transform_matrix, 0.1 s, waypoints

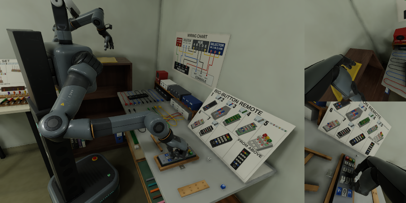R 216 -645 47, 3 -2 -100, 73 -68 4, 2, tips 16 32 124, 24 58 125, 6 44 73, -13 40 65. L 428 216 410, 0 0 -100, -82 -57 0, 96, tips 17 13 122, 29 -106 123, 6 -107 125, -18 -107 121. Camera -232 -870 555, 67 59 -44, 68 -73 6
right matrix: 0.680 0.732 0.032 0.216 0.733 -0.680 -0.017 -0.645 0.009 0.035 -0.999 0.047; gripper: 0.002; thumb: 0.016 0.032 0.124; index: 0.024 0.058 0.125; middle: 0.006 0.044 0.073; ring: -0.013 0.040 0.065
left matrix: 0.567 -0.824 -0.001 0.428 -0.824 -0.567 -0.001 0.216 0.000 0.001 -1.000 0.410; gripper: 0.096; thumb: 0.017 0.013 0.122; index: 0.029 -0.106 0.123; middle: 0.006 -0.107 0.125; ring: -0.018 -0.107 0.121

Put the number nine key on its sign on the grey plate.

right matrix: 0.680 0.732 0.032 0.215 0.733 -0.680 -0.017 -0.646 0.009 0.035 -0.999 0.045; gripper: 0.000; thumb: 0.017 0.033 0.123; index: 0.025 0.057 0.124; ring: -0.013 0.040 0.064
left matrix: 0.560 -0.828 0.003 0.428 -0.828 -0.560 -0.001 0.216 0.003 -0.001 -1.000 0.411
